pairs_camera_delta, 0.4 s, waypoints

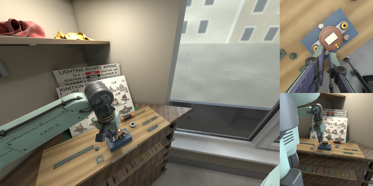R -120 201 434, 1 79 61, 100 3 -6, 8. Base. Camera 483, 0 -88 -47

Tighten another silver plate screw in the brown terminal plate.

position x=-2 y=+0 z=+0 rotation rx=+0.1 ry=+14.2 rz=+7.5 grip=+4 | base forward=+0 left=+0 turn_left=+0.0
